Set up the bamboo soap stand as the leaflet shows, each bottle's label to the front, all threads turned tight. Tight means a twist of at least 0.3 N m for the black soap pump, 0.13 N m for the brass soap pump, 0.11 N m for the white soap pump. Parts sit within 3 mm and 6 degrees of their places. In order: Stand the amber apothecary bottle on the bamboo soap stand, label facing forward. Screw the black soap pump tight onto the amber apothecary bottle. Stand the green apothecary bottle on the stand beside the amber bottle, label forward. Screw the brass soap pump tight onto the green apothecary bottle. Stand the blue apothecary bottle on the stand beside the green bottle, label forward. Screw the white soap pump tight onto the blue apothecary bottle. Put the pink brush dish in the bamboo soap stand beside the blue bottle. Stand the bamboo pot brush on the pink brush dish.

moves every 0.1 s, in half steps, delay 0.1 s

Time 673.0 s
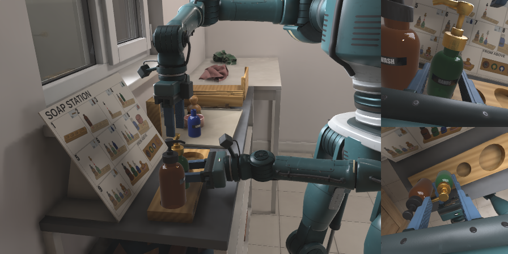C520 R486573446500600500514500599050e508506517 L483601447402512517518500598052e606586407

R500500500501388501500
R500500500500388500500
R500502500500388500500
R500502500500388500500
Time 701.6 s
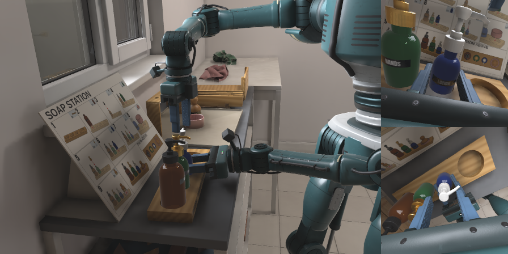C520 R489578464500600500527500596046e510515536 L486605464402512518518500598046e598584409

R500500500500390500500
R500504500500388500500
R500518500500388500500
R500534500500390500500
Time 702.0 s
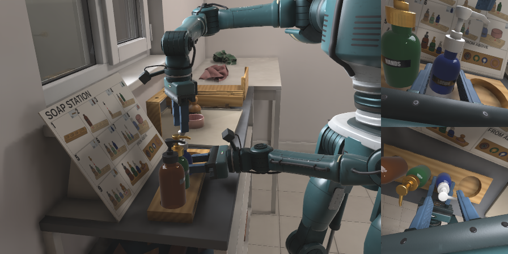C520 R489579464500600500446500584046e510516536 L486605464402512518518500598046e598584409

R500544500500390500500
R500548500500392500500
R500546500500400500500e500510494
R500538500500414500460
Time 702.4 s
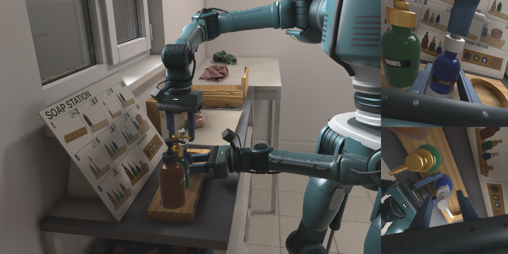C520 R489589464501600500402501518046e510519534 L486605464402512518518500598046e598583409

R500520500501450501460
R500508500500484500460
R500500500499498501466
hold
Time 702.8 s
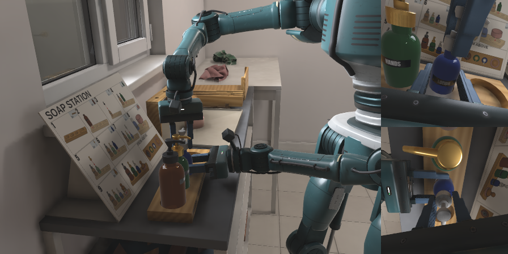C520 R489592464500600500401500487027e510520534 L486605464402512518518500598046e598583409

hold
R497500500500506500500
R499500501500528500500
R500500500500556500500
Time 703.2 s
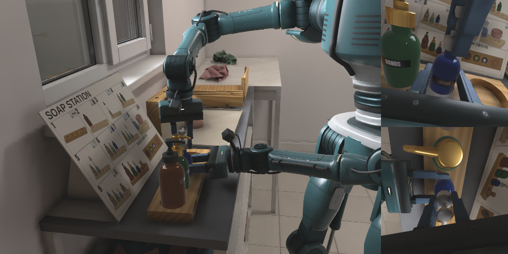C520 R489592464500600500400500491027e510520534 L486605464402512518518500598046e598583409

R500500500500580500500
R497500500500594500500
R497500500500600500500
R497500500499600501500
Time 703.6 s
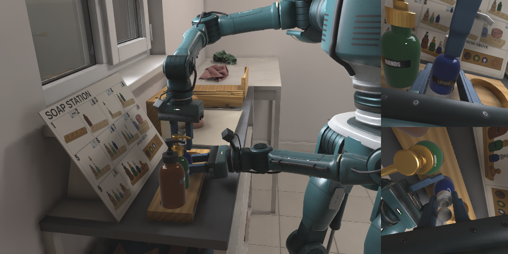C520 R489592464501600500414501550027e511522534 L486605464402513518518500598046e598583409

R497500500500600503500e500502500
R497500500499600501500
R496500501499602501500
R496500501499600501500
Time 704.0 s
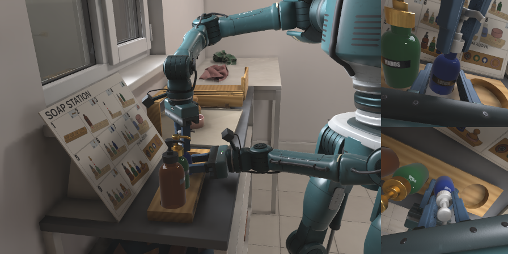C520 R489593463501600500473500596027e511523534 L486605464402513518518501598046e598583409

R496500501500600503500e500500500
R494500503501600501500
R494500503500598503500
R496500504500602503500
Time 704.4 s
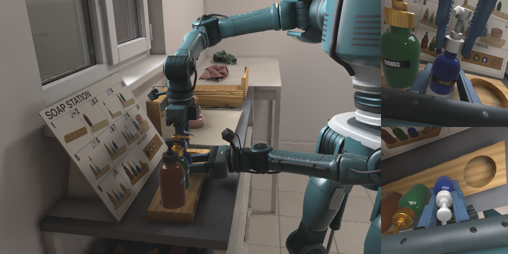C520 R489593463501600500546499589027e511524534 L486605464402513518518501598046e598583409

R496500504500602503500
R496500504500598503500
R496500504500586503500e500498503
R496502504500570503500 L500500497
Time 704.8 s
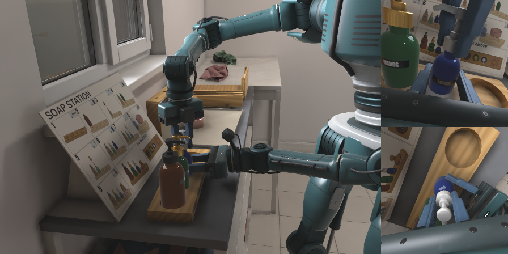C520 R489593463501600500594499535027e511525534 L486605465402512518518501598046e598583409

R496500504500542503500
hold
hold
R497500503501500501519
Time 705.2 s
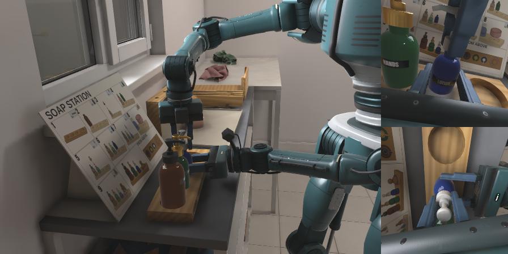C520 R489593463501600500600499510027e511525535 L486605465402512518518501598046e598583409

hold
R499500501500498503500
hold
R500496500500494500500
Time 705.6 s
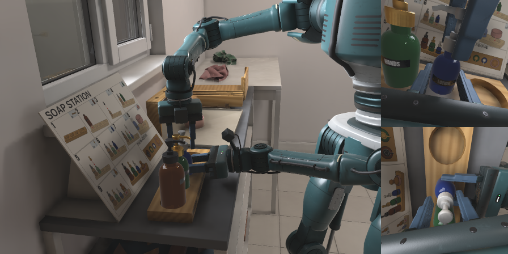C520 R489593464500600500600500510046e511525535 L486605464402512518518500598046e598584409

R500470500500464500500
R500444500500430500500
R500436500500406500500
R501442499500392500500
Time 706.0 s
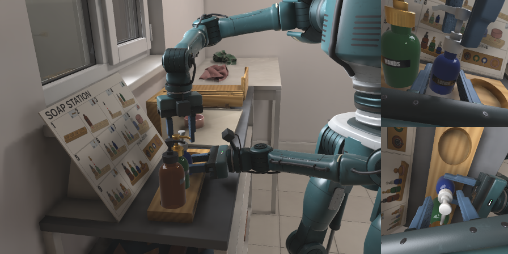C520 R489585464500600500589500545046e511520536 L486605464402512518518500598046e598584409

R501466499500390500500
R500490500501390501500
R500500500501388501500
R500500500500388500500
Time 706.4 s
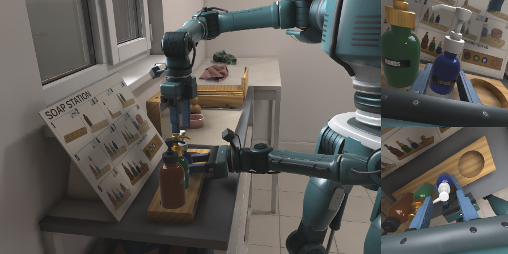C520 R489579464500600500526500597046e511518536 L486605464402512518518500598046e598584409

R500500500500388500500
R500500500500388500500e499490499
R500500500500388500500
R500500500501388501500
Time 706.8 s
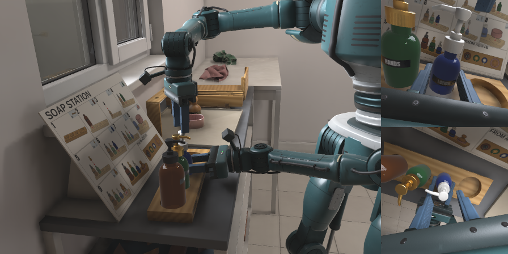C520 R489578464500600500444500583046e510516536 L486605464402512518518500598046e598584409

R500500500501388501500
R500500500500388500500
R500500500501388499500
R500500500500388500500
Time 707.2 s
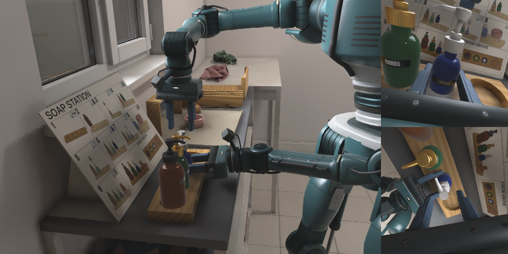C520 R489579464500600500401500512046e510516536 L486605464402512518518500598046e598584409

R500500500500388500500
R500500500500388500500
R500500500500388500500
R500500500501386501500e499490499
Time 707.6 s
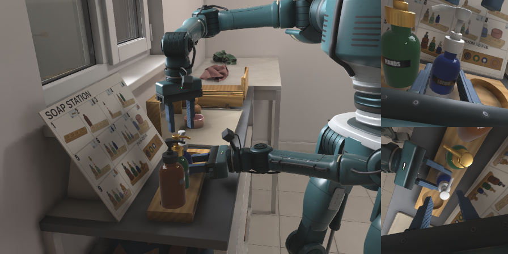C520 R489579464500600500425500433046e510516536 L486605464402512518518500598046e598584409

R500500500501388501500
R501500499500388500500
R500500500500388500500
R500504500501390499500
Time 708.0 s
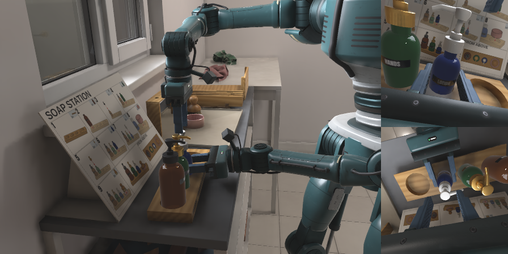C520 R489579464500600500502500400046e510515536 L486605464402512518518500598046e598584409

R500524500501400499500
R500546500500412500500
R500562500500430500500
R500564500501448501460
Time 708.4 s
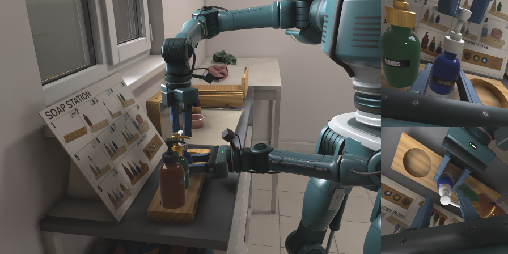C520 R489585464500600500567499426046e510519535 L486605464402512518518500598046e598584409

R500542500500472500460
R501514501500490500460
R500500500499498501466
hold
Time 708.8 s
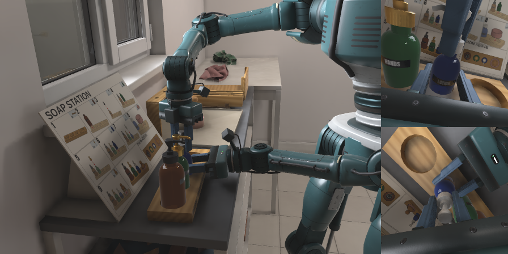C520 R489593464500600500580500440028e510521534 L486605465402512518518500598046e598584409

hold
hold
hold
R499500501501530501500
R499500501501562501500e500494500
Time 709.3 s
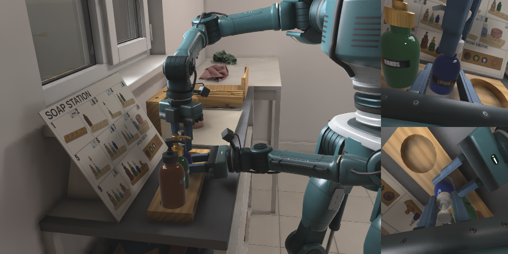C520 R489593464501600500578499438027e510522534 L486605465402512518518500598046e598584409

R499500501500584500500
R499500501500598500500
R499500501500604500500
R499500501500606500500
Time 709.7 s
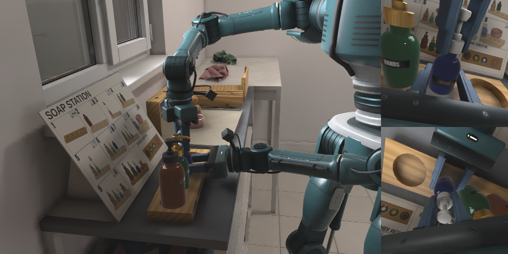C520 R489593464501600500524500403027e511522534 L486605465402512518518500598046e598584409

R499500501501604501500
R499500501500604503500
R499500501499606501500
R497500503499606501500
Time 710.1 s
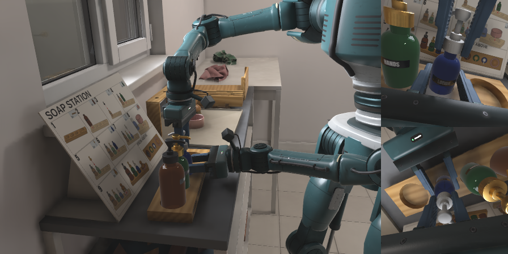C520 R489593463500600500448500414027e511524534 L486605465402512518518501598046e598584409

R497500503500606500500e500500500
R499500501499606501500
R499500501500604503500
R499500501500604503500
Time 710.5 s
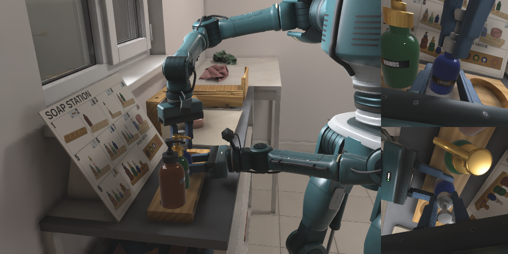C520 R489593463501600500403501477027e511525534 L486605465402512518518501598046e598583409

R499500501500604503500
R497500503499606501500
R497500503499606501500
R499500501501608501500
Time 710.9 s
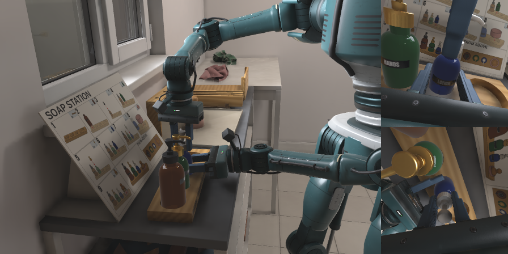C520 R489593463501600500415501552027e512527535 L486605465402512518518501598046e598583409

R499500501501606501500
R499500501500606503500e500502500
R499500501500604503500
R499500501501600501500
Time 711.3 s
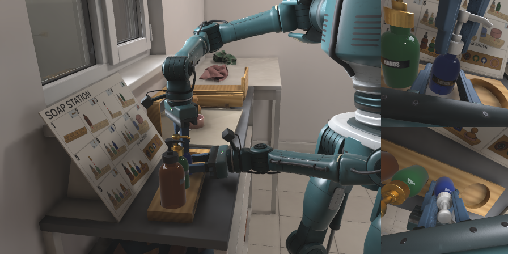C520 R489593463501600500478501598027e512528535 L486605465402512518518501598046e598584409

R499500501501588501500
R499500501500572503500
R499500501500560503500
R499500501501552501500
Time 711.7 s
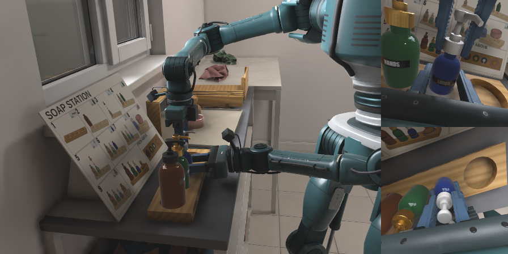C520 R489593463501600500539500592027e512530535 L486604465402512518518500598046e598584409

R499500501501542501500
R499500501500534503500
R499500501500520503500
hold
